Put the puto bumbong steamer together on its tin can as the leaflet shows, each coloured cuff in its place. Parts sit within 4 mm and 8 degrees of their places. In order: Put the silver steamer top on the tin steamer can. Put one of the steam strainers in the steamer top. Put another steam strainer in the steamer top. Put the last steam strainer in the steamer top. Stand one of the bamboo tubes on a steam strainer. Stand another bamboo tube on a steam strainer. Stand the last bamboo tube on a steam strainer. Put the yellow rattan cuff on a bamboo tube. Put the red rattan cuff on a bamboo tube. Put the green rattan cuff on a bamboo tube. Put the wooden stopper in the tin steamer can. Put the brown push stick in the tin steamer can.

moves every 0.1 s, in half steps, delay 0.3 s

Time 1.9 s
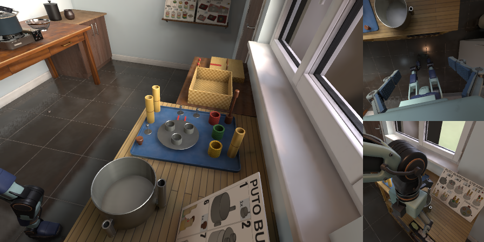C541 R395557291500600500496500400138e317459319

hold
B500501500
B501503499
B503505499
B505508499
B506511498
B508514497
B509516497
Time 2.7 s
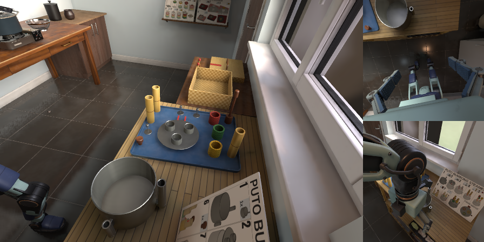C541 R395557292500600500496500400138e317459320

B510518496
B511521496
B513523496
B514525495
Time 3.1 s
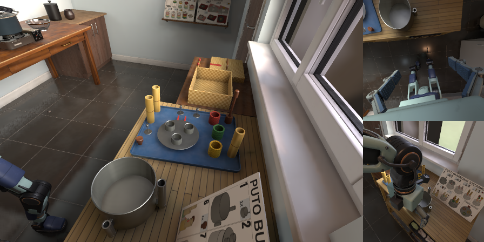C541 R398557297500600500495500400138e321459325

B515527494
B516529494
B517531494
B518533494
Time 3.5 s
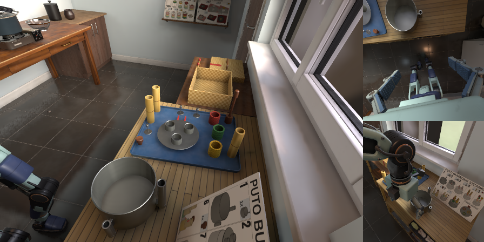C541 R404557305500600500494500400138e327459335

B519534494
B520535493
B521536493
B521537493
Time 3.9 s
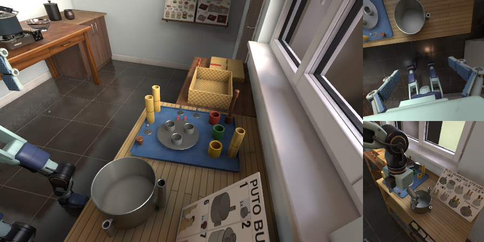C541 R411557316500600500492500400138e335459347

B521539492
B522540492
B522540492
B522540492
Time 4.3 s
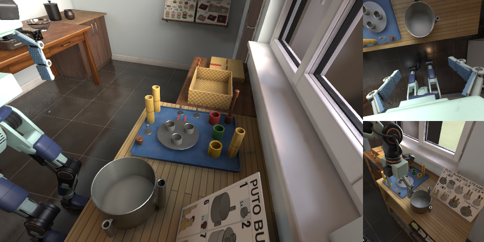C541 R421557329500600500490500401138e345459362

B522539492
B523540492
B522540493
B522539493
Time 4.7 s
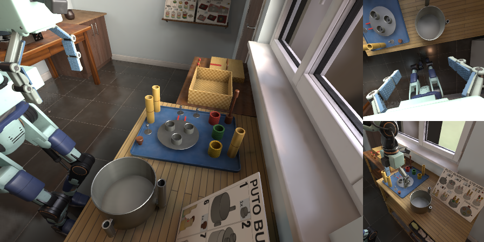C541 R431557343500600500488500401138e356459377

B521538493
B521537492
B520536492
B520535493
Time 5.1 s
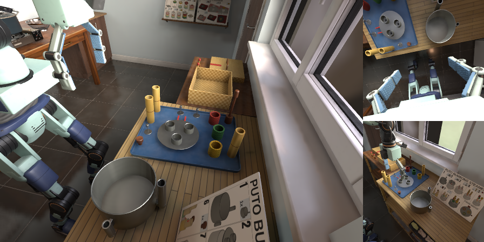C541 R442557356500600500485500401138e368459393

B519535494
B518533494
B517530494
B516528494
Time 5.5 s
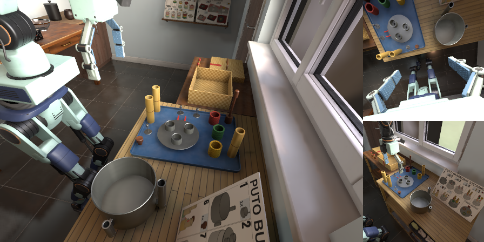C541 R452557368500600500483500401138e379459406

B515527495
B514525495
B513523495
B511521496
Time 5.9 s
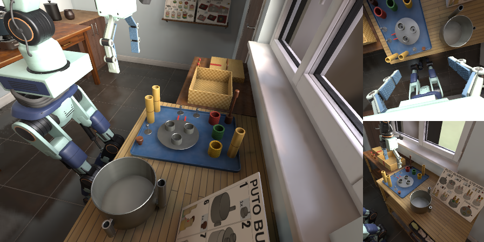C541 R461557378500600500481500402138e388459418

B510518497
B509516497
B507513497
B505510498
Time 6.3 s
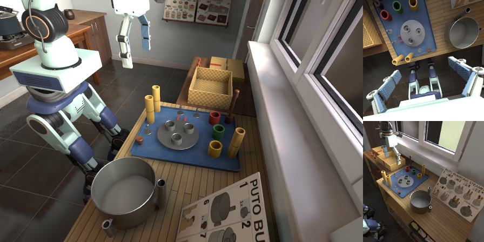C541 R468557386500600500480500402138e396459427

B504508499
B503506499
hold
hold
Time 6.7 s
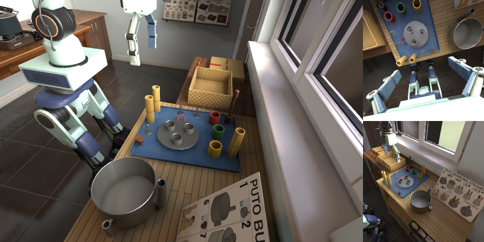C541 R472557391500600500479500402138e400459432

hold
hold
hold
R512524494
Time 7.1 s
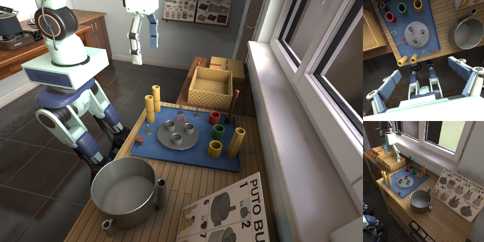C541 R473557392500600500479500402138e401459433

R524552488500498497500
R538576484498498493500
R542588482497498490460
R545594481498498489460
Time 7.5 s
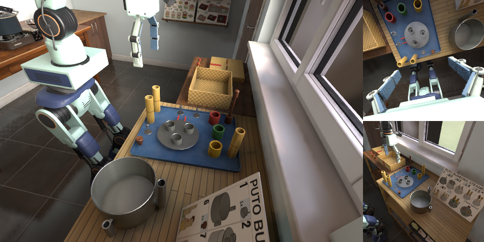C541 R474560391500600500479500402138e403459433

R547596478497496488460
R547598478498496486460
R546596480498496486460
R545596477497498488460
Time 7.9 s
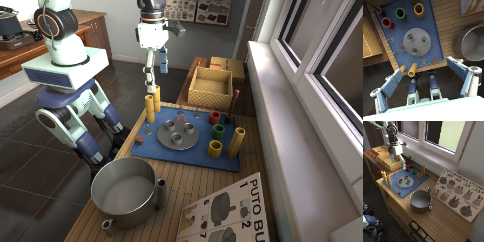C541 R483580387506600499481500402125e416463431

R546596480497498488472
R545596481497498488500
R539592482497498490500
R527580488498498493500
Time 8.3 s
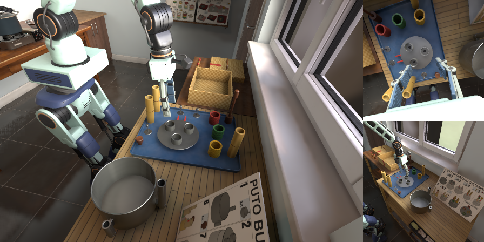C541 R493601382514599498483500401068e431472424

R518562493
R507546498
R503536500500500497500
R502522501
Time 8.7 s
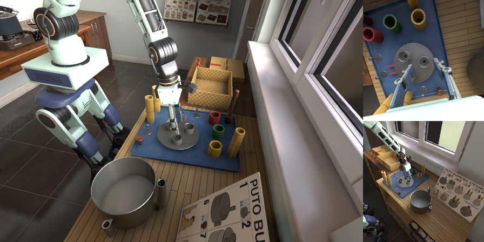C541 R500620379518598497485500401062e442482416

R500508500
hold
R500500500
hold
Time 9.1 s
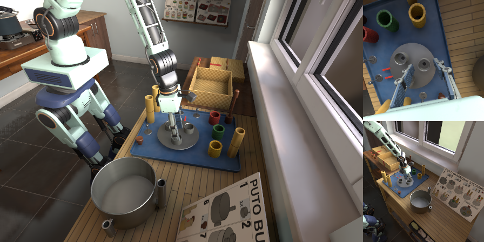C541 R501626378520598496485500401062e446487412

hold
R499512502
R496524502503500500500
R496534502
R498534499
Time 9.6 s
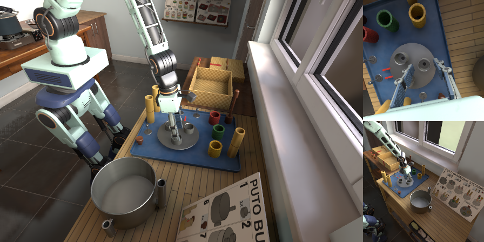C541 R501626378520598496485500401062e445487412

R499530502
R500522500
R500514500
hold
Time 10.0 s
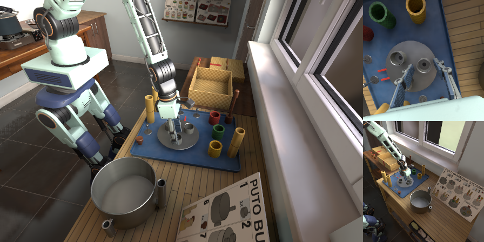C541 R500633379520598498485501401062e447491408

hold
R500498500500500500460
R500500500500500500460
R500500500500500500460
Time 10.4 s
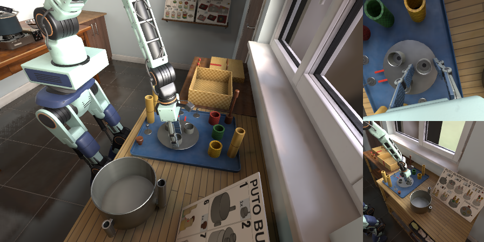C541 R500636379520598498485501401062e448493407

R500500500500500500460
R500500500500500500490
R500500500500500500490
R500496500500500500490
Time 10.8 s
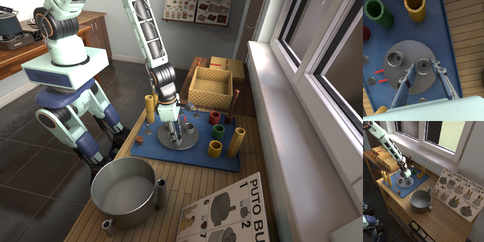C541 R500636379520598498485501401045e448493407

R500480500
R500460500e487474523
R500448500
R500450500
R500470500
R500488500
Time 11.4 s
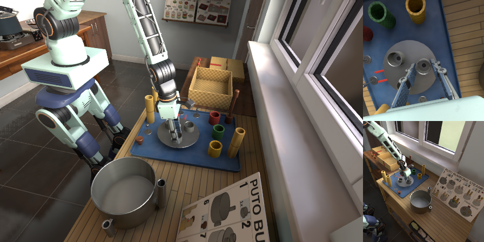C541 R500632379520598497485500401045e447490409

R500498500
hold
R498496499
R491476488501504498500
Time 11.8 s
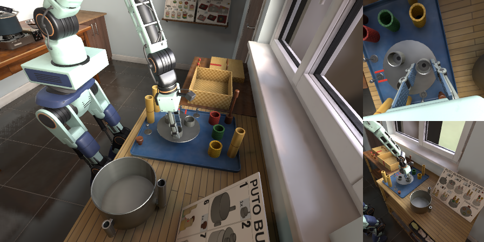C541 R500625379520598497484501401045e445486412

R479454474501512498500
R464446458502524501500
R457448444502532501500
R457456444502536501500
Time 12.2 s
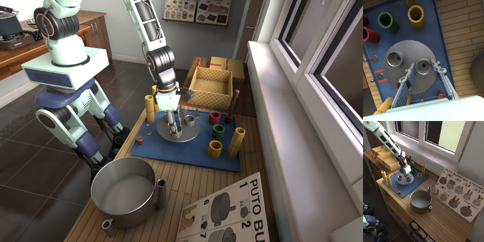C541 R499622377520598497482500402045e443485412

R459464448500538500500
R462468454500538500500
R466470456500538500500
R466474456502538501500
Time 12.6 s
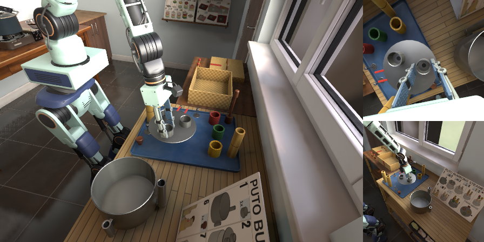C541 R489612366519598493459501409045e437479414

R467476457502538501500
R469476459499536502500
R469478459500536500500
R470478460500538500500
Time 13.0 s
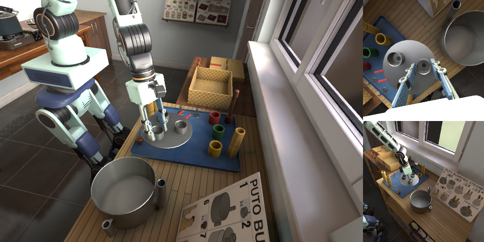C541 R482606356516598488435501424045e435476416

R469478459500538500500e512504511
R469478461500538500500e512506511
R469480461500538500500e508506503
R468480460500538500500
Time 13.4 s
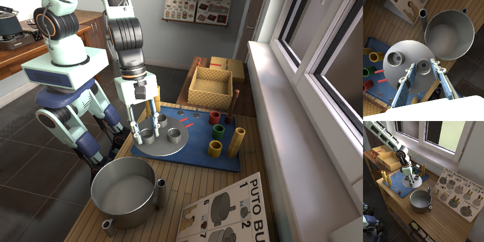C541 R475601347511598484416501446045e435476418

R469480459500536500500
R466478456500536500500
R464480455500538500500
R462480451498538499500
